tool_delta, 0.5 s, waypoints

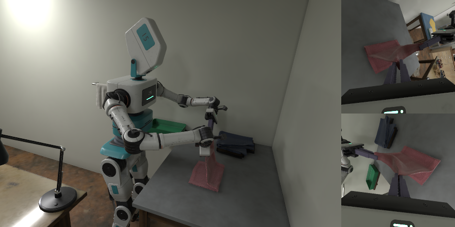R 211 539 992, 15 68 72, 0 73 -69, 3. L 277 540 1183, -18 67 -72, -44 -71 -55, 12. Base. Camera 751, 2 32 95, 100 -6 0

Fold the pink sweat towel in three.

R465516526502497504497 L461484519499495496494 B500500500
